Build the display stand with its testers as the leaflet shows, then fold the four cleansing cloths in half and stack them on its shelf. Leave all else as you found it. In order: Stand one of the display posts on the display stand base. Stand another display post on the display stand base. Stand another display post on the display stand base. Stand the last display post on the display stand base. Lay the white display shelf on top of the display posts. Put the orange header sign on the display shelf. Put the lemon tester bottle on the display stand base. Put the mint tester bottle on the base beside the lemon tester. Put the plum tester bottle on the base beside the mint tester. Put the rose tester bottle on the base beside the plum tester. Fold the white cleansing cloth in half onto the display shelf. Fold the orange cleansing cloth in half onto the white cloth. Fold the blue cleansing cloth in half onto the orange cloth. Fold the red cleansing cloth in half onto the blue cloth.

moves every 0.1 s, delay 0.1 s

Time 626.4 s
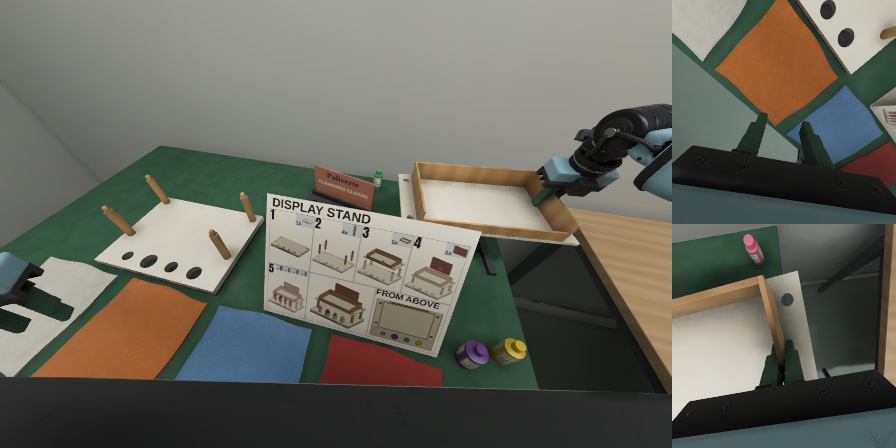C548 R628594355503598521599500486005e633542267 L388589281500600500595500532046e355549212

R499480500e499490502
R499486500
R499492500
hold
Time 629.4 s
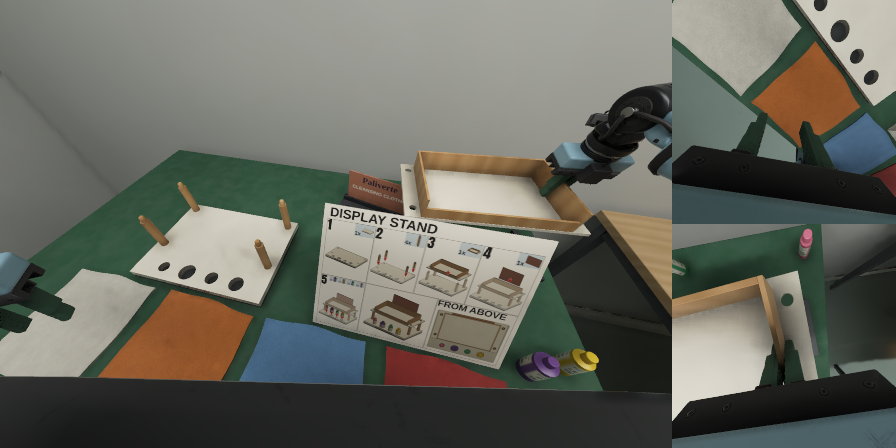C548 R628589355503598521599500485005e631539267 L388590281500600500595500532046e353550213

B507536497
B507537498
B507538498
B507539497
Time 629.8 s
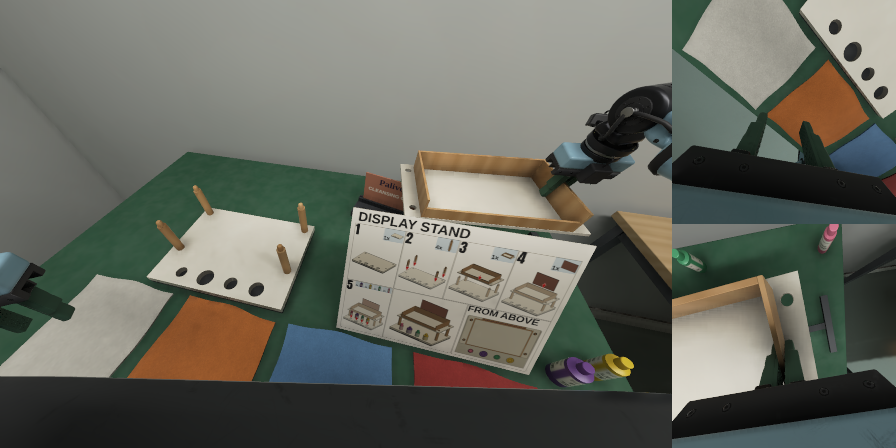C548 R628589356503598521599500485005e630539267 L388590281500600500595500532046e353550213

B507540497
B508540497
B508541497
B508541497
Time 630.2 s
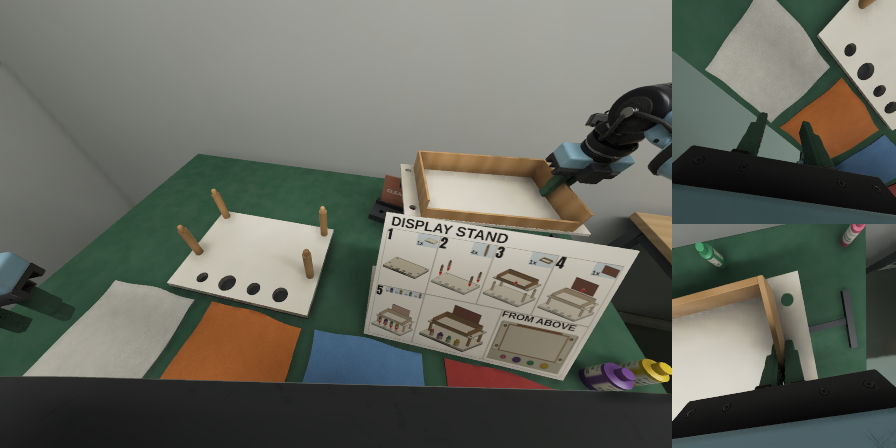C548 R628589356503598521599500485005e630539267 L388590281500600500595500532046e353550213

B508541497
B508541497
B507541497
B507541497
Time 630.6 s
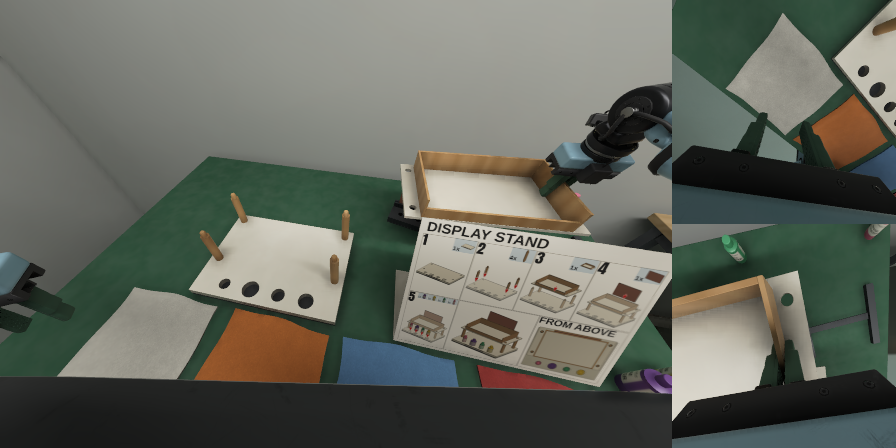C548 R628589355503598521599500485005e630539267 L388590281500600500595500532046e353550213

B508540497
B508540497
B508540498
B507539498
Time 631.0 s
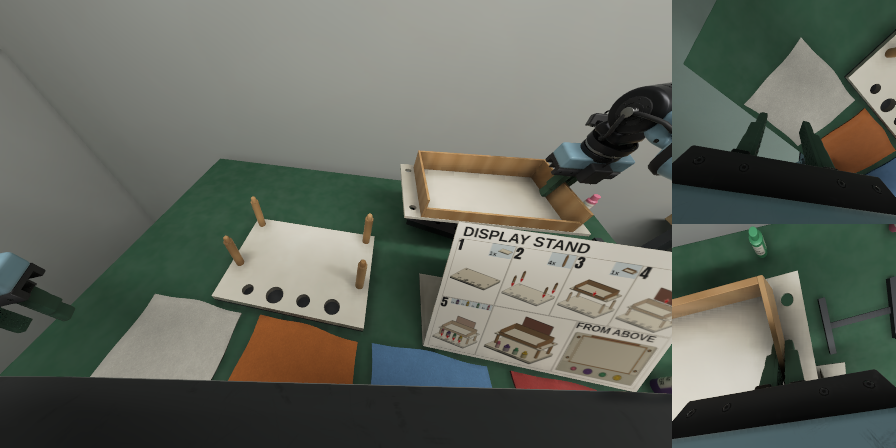C548 R628589355503598521599500485005e630539267 L388590281500600500595500532046e353550213

B507539497
B507538497
B507536497
B507535498
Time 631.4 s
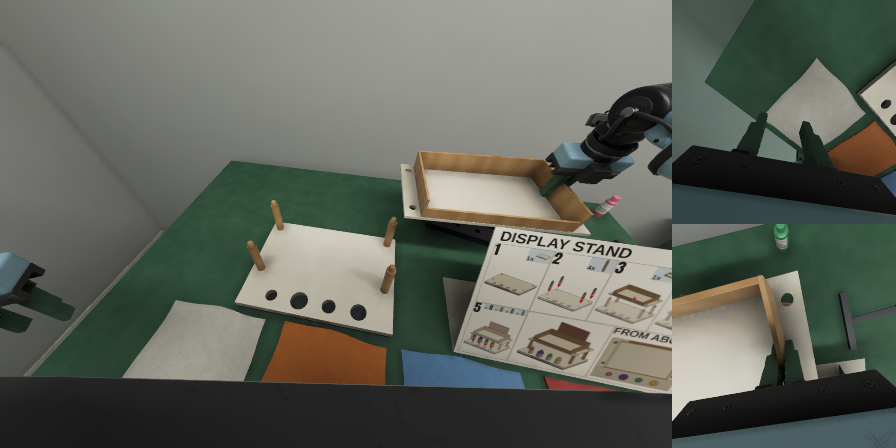C548 R628589356503598521599500485005e631539267 L388590281500600500595500532046e353550213

B506533498
B506532498
B506531497
B506530498
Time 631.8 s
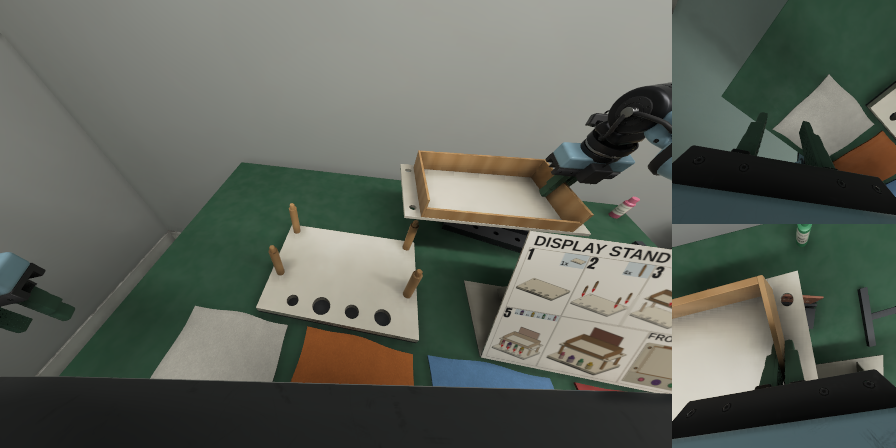C548 R628589356503598521599500485005e631539267 L388590281500600500595500532046e353550213

B505528498
B505526498
B505524498
B504523499
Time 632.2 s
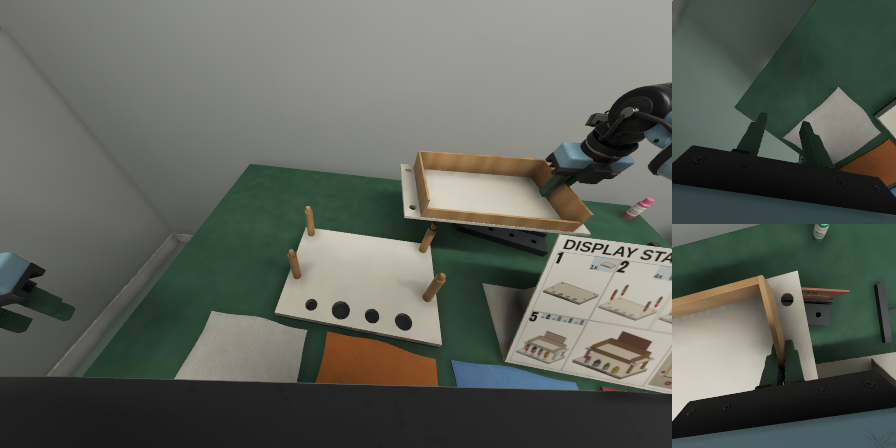C548 R628589355503598521599500485005e632539267 L388590281500600500595500532046e354550213

B504521499
B503519498
B503517498
B503515499
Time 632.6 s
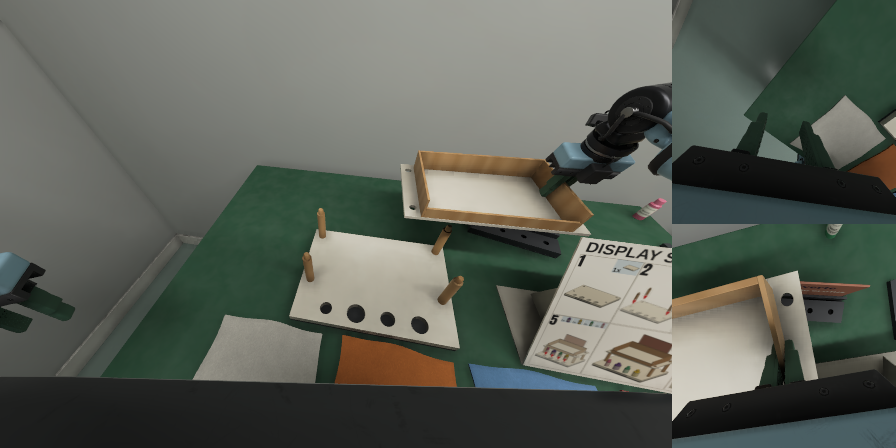C548 R628589355503598521599500485005e632539267 L388590281500600500595500532046e354550213

B503512500
B502510499
B501508499
B501506499
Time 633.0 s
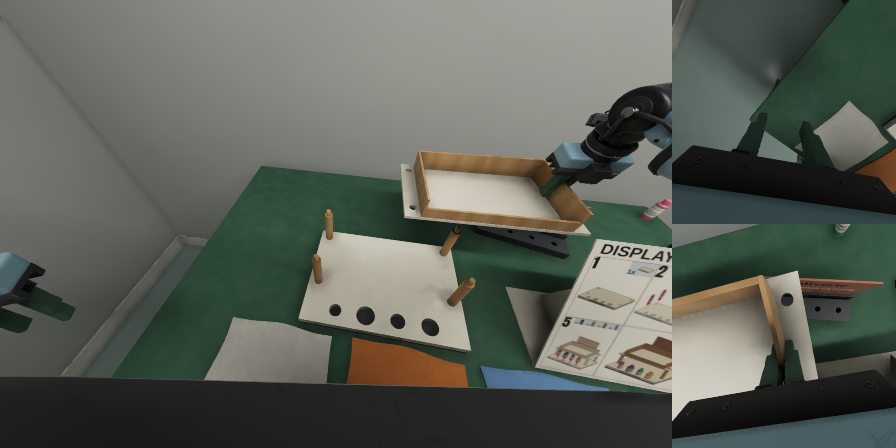C548 R628589355503598521599500485005e632539267 L388590281500600500595500532046e355550212

B501504500
hold
hold
hold
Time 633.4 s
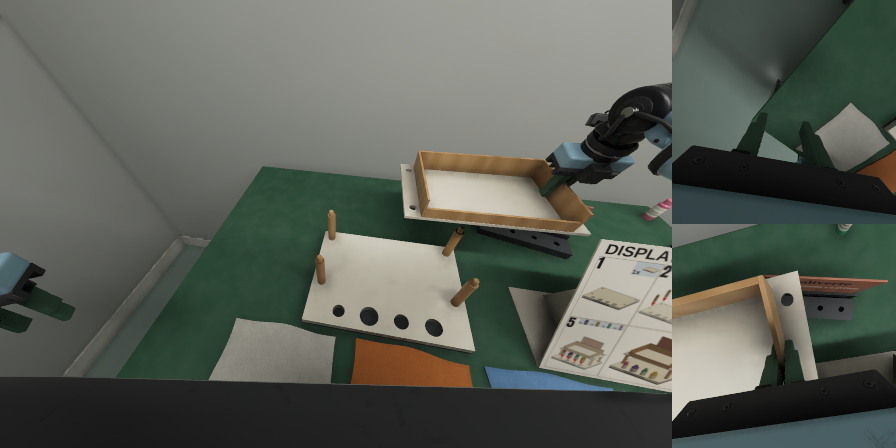C548 R628589355503598521599500485005e633539267 L388590281500600500595500532046e355550212

hold
hold
hold
R496499499 L506499504500501500500
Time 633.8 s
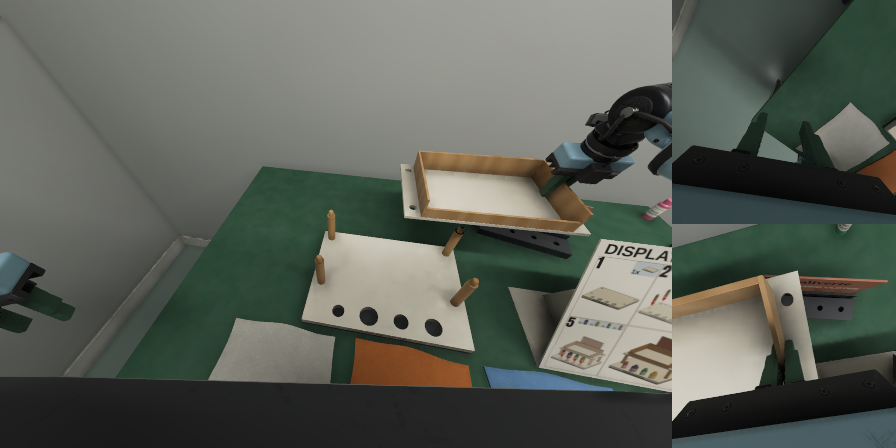C548 R628589355503598521599500485005e633539267 L388590281500600500595500532046e355550213

R492499499 L513497509500502500500
R486499499 L519496515500503500500
R482499499 L524495519500504500500
R480499499 L527495521500504500500
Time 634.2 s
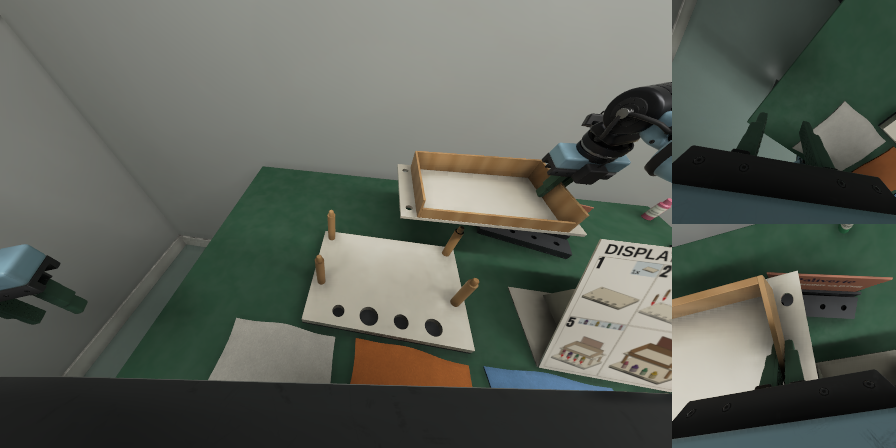C548 R624589355503598521599500485005e632539267 L394588286500600500596500528046e354545223

R480499499500500503500 L528494521500504500500
R480500498 L528494521500504500500
R480500498 L528494521500504500500
R480499498 L527494520500505500500
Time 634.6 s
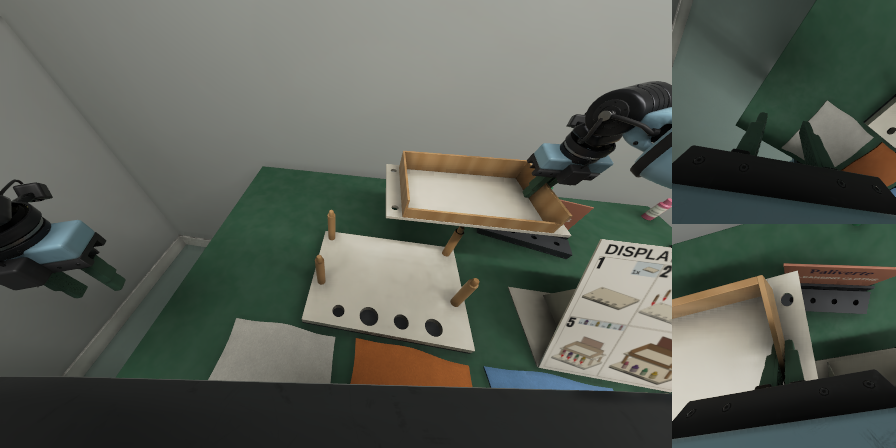C548 R616589355503598521599500485005e632539268 L407586295500600499597501523046e356539240

R480498499 L527494521501505500500
R480499499500500503500 L527495521501504499500e512484533
R480499499 L528495521500504499500e514485533
R481499498 L528494520500504500500
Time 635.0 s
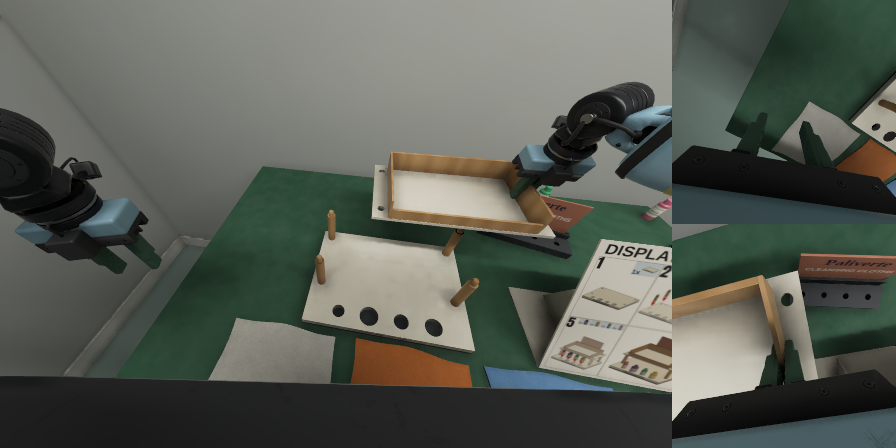C548 R608590354503598520599501485005e630539270 L419584304500600500599500516046e361533255

R481500497 L528495521500505500500
R482500497501501502500 L527494521501505500500
R483500495 L527495521501504500500
R485501493 L528495520500504500500
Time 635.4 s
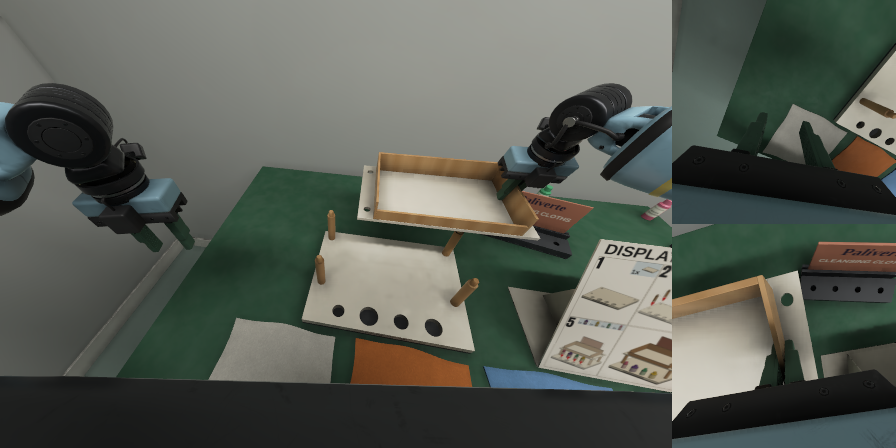C548 R600590353503598521599500483005e630540271 L431582313500600500600500509046e370530269

R486501492500499503500 L529496520500504500500e522491527
R488502492 L529498520500505499500e524492526
R489502491 L528498520500505500500e524493524
R490502490 L528498520501505500500e525495523
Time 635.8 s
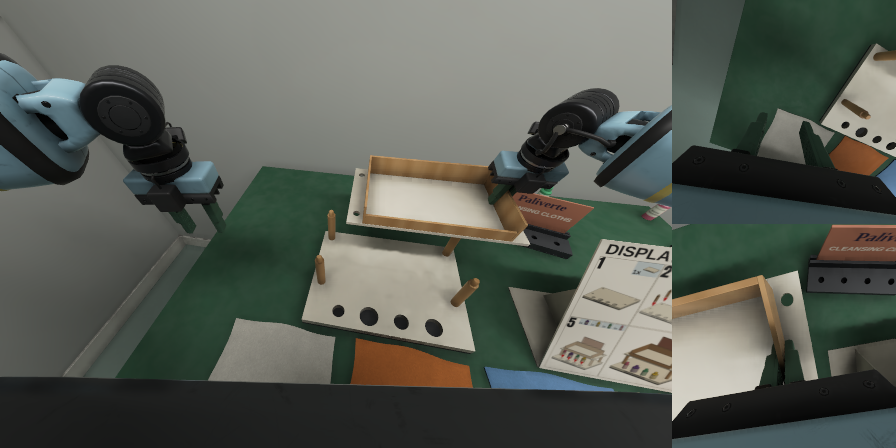C548 R594591350502598521599501484005e630540270 L443580322500600499600500502046e380526280

R491503489 L529500520501505500500e526495522
R493505488 L529501520500505500500
R493503488e503498496 L529498520500505500500
R493502488 L529499520501506499500
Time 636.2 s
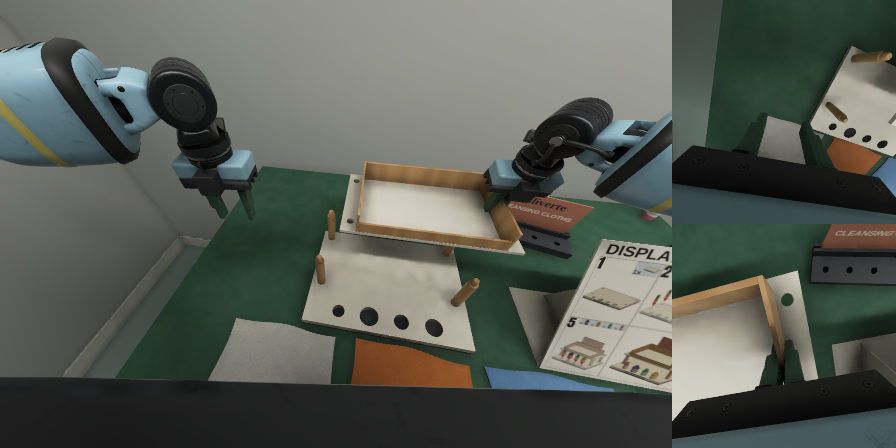C548 R591593345502598521599501484005e632540268 L456580331500600499600500495046e392524290

R493503487 L528500520501505500500
R493504487 L528500520500505500500
R493504488 L528499519500505500500
R494503489 L524500516501504500500
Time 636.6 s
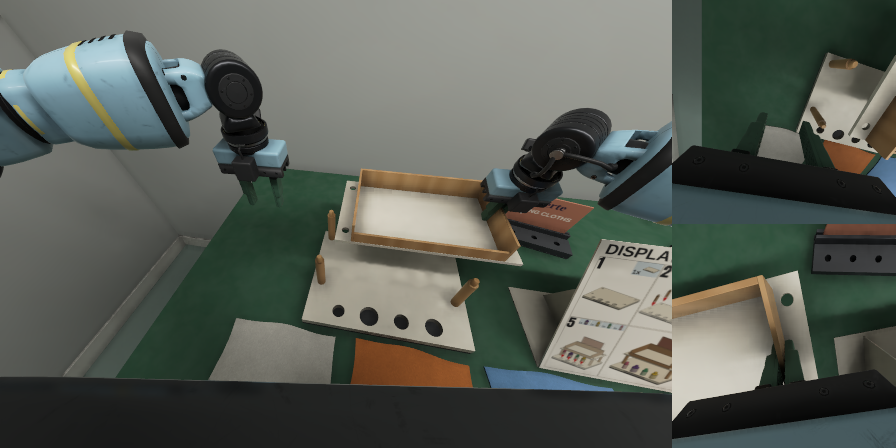C548 R588595340502598521599501484005e633540266 L468580339500600499599500487046e405525297

R496501492 L517500511501503500500
R497500496 L508500505
R498499498
hold
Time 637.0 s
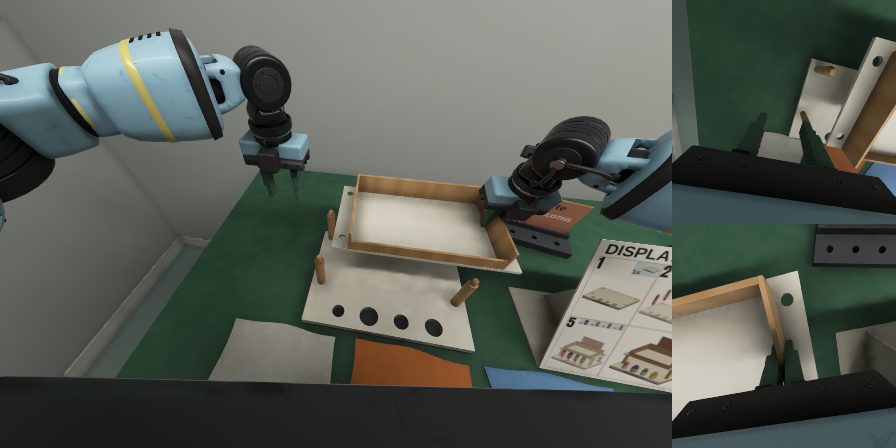C548 R587596337502598521599501484005e634541265 L474580343500600500599500483046e410525299

hold
R496500499 L500500500
R492501497501501502500
R488502494
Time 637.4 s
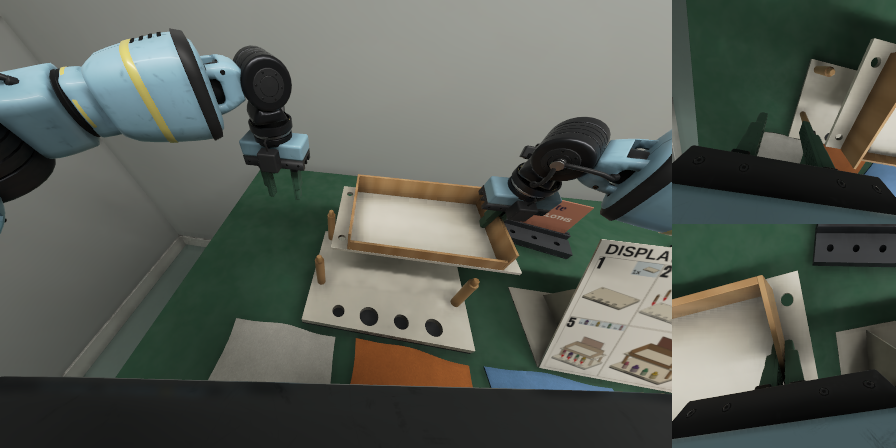C548 R586596337502598521599501484005e634541265 L474580343500600500599500483046e410525299

R485503493500500502500
R483504492
R484504492
R484504492
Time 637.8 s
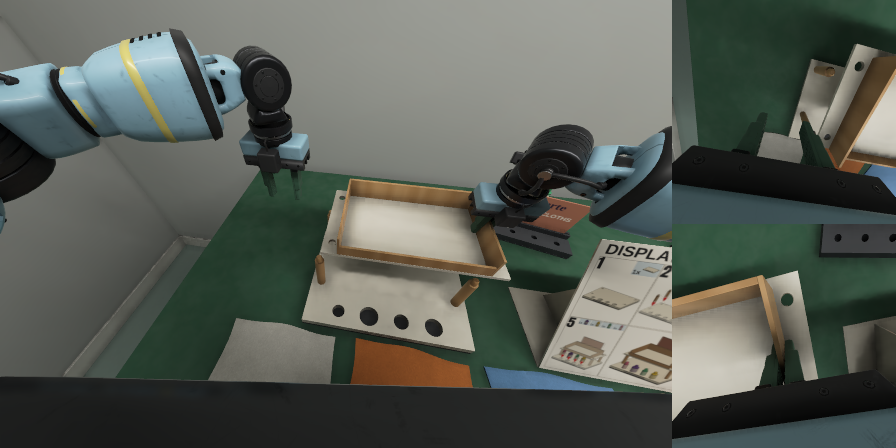C548 R580598334503598521599501483005e633542267 L474580343500600500599500483046e410525299

R484504493
R487505495
R492507496
R496507498
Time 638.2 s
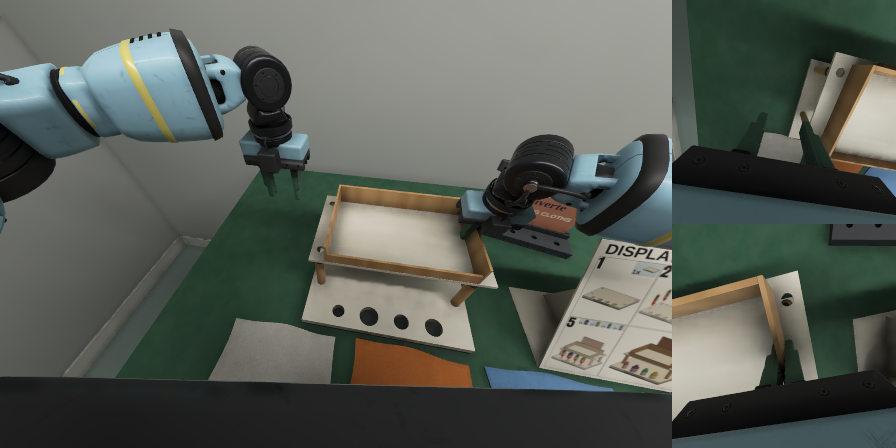C548 R574601331503598521599501483005e631543269 L474580343500600500599500483046e410525299

R499505499
R500501500500501502500
hold
hold
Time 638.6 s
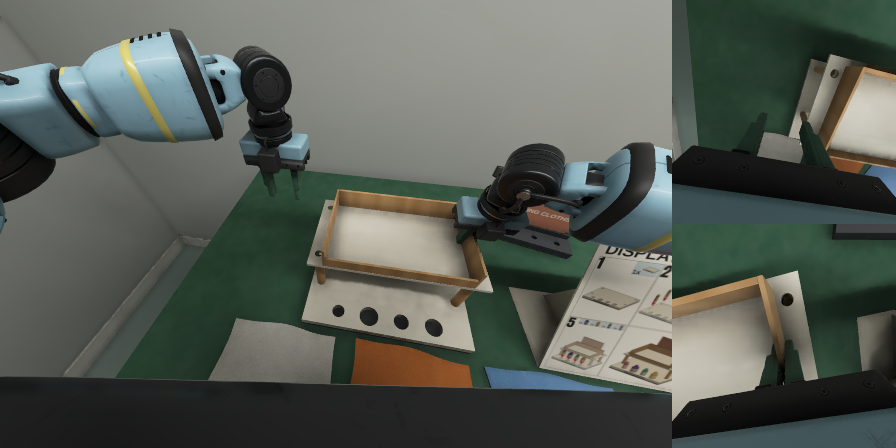C548 R574603331503598520598501483005e631543269 L474580343500600500599500483046e410525299

hold
R499500500
R499501500
R500502499501501502500
R500502499
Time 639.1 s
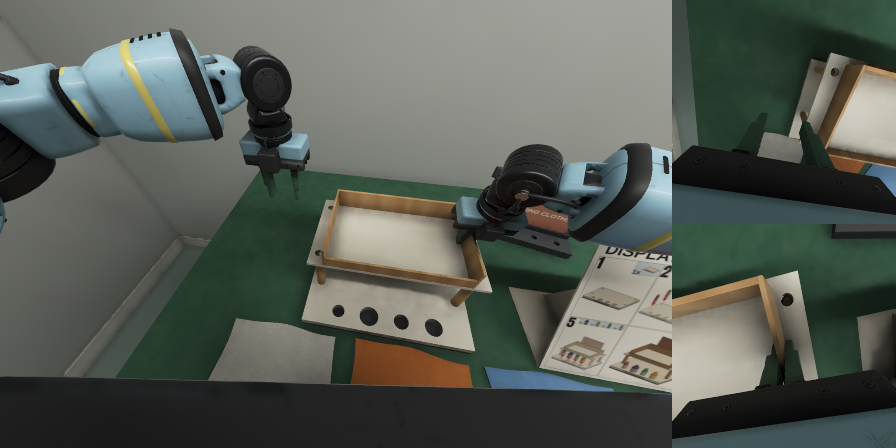C548 R574604331503598521598501482005e631544269 L474580343500600500599500483046e410525299

R499503499
R499503500
R500503500
R500502500
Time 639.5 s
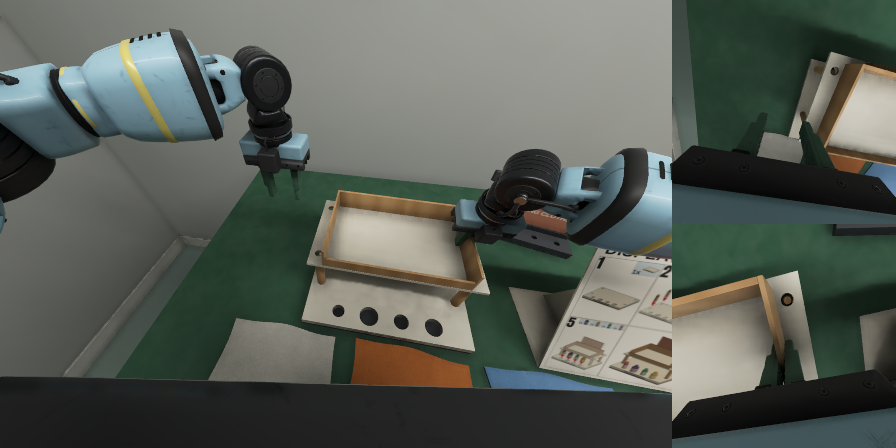C548 R574606331502598521598502482005e631545269 L474580343500600500599500483046e410525299

R500502500
R500502500
R500503500
R500503500
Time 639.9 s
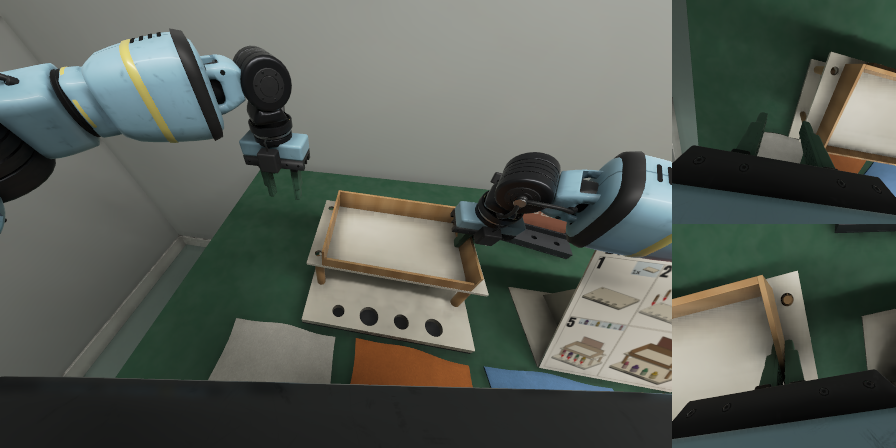C548 R574607331500598521598503482005e632545269 L474580343500600500599500483046e410525299

R500503500
R500503500
R501503500
R501504500
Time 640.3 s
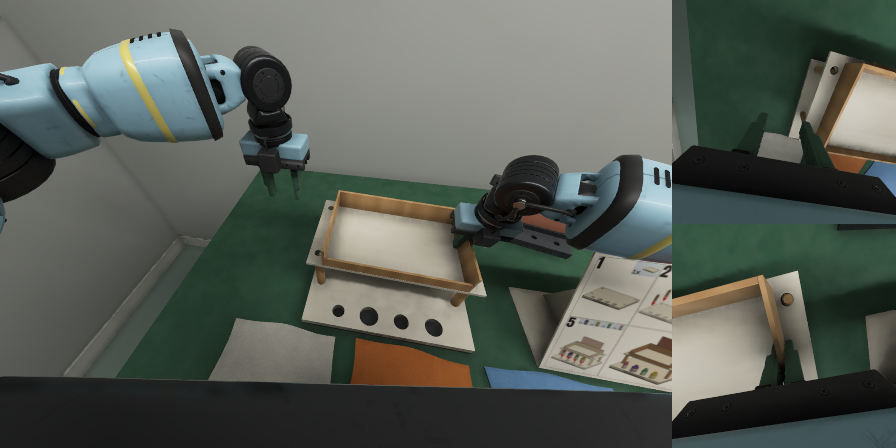C548 R574608331499598521598504482005e632546268 L474580343500600500599500483046e410525299

R500499500500500501500
hold
hold
hold
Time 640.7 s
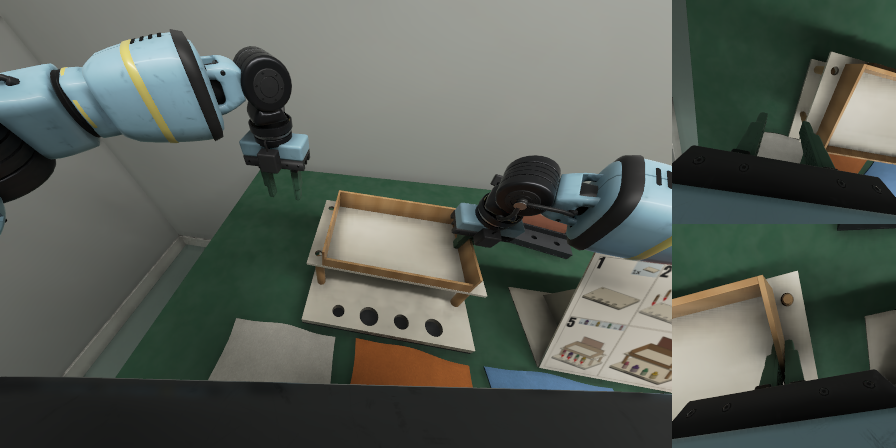C548 R574608331499598521598504482005e632546268 L474580343500600500599500483046e410525299

hold
hold
R499499500501500503500
R499499500501500504500
R498499500501500505500
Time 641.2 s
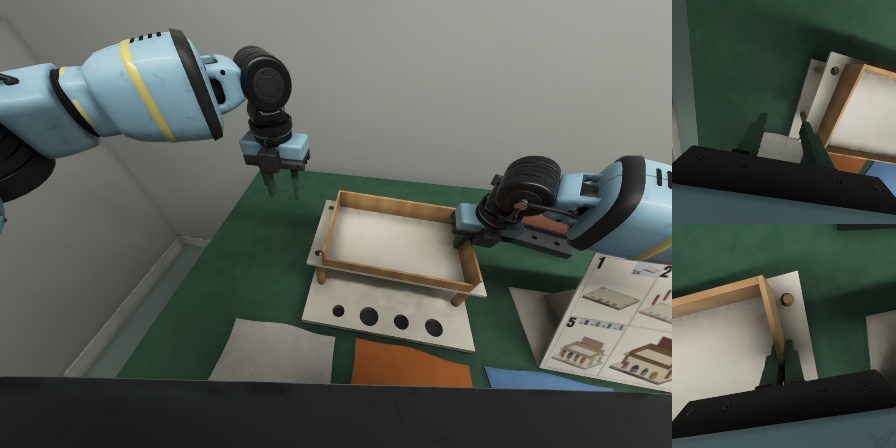C548 R574608331498598521598506482005e632546268 L474580343500600500599500483046e410525299

R499499500501500505500
R499499500
R499499500500499503500
hold
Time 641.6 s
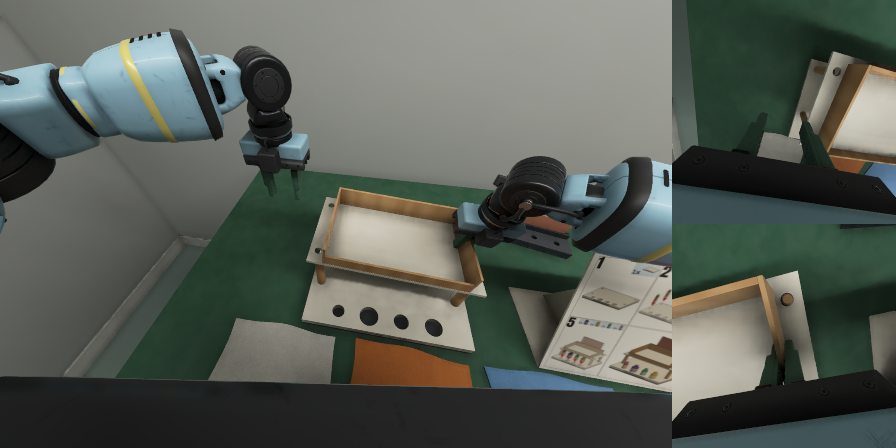C548 R574608331496598522598508482005e633546267 L474580343500600500599500483046e410525299

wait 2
R499500500500500502500
R499500500500500501500
hold
R499499500500500501500
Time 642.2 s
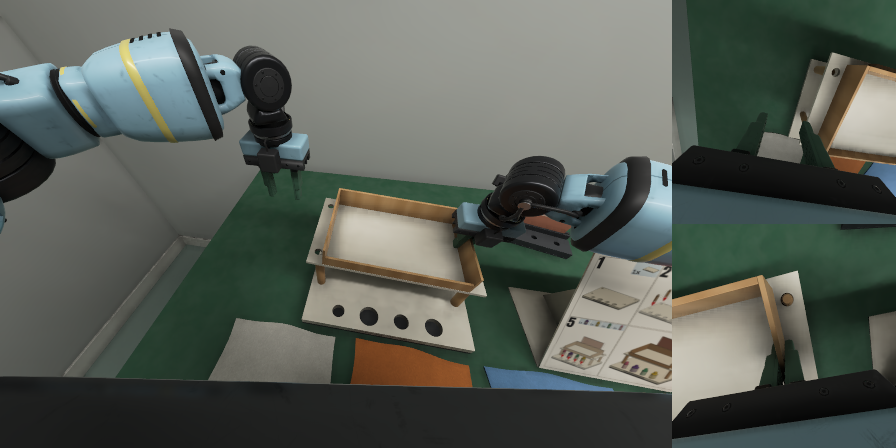C548 R574608331497598522598507483005e633546267 L474580343500600500599500483046e410525299

R500499500500500501500
R500499500500500501500
R500499500500500501500
R499499500500500501500
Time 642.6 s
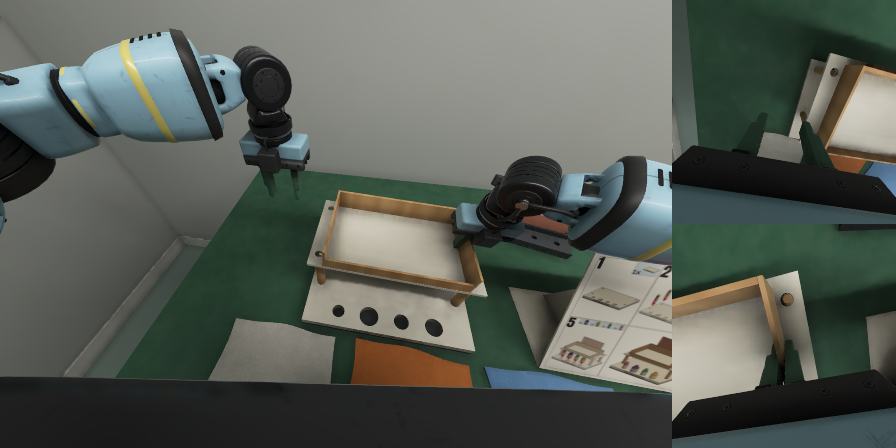C548 R574608331499598521598505483005e632546268 L474580343500600500599500483046e410525299

R499499500500500501500
R500499500500500501500
R500498500500500501500
R499498499500500501500
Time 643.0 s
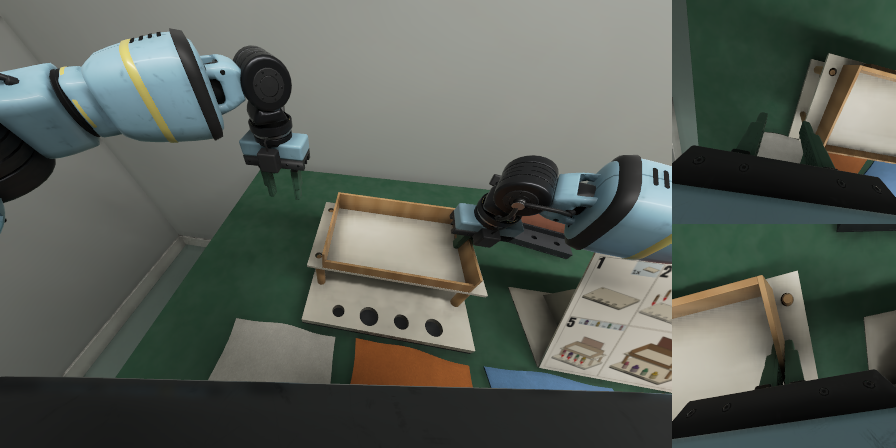C548 R574608331501598521598503483005e632546269 L474580343500600500599500483046e410525299

hold
R499499500
hold
hold
hold
